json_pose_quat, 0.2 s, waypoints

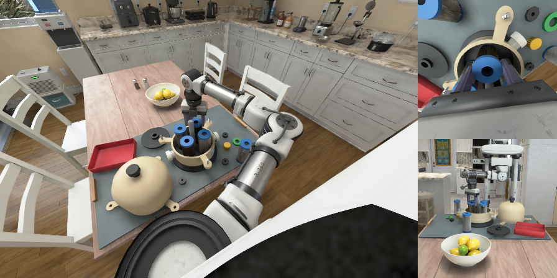R 730 -213 174, 0 0 -100, -56 -83 0, 59. Base. Head -27 49. Camera 241 -36 649, 58 -30 -76, -45 -89 0
{"arm": {"position": [0.730, -0.213, 0.174], "rotation": [0.002, 0.957, -0.290, 0.001], "gripper": 0.059}, "base": [0.000, 0.000, 0.000], "head": [-0.471, 0.855]}

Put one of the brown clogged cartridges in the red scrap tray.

{"arm": {"position": [0.729, -0.214, 0.180], "rotation": [0.002, 0.958, -0.286, 0.005], "gripper": 0.049}, "head": [-0.469, 0.855]}
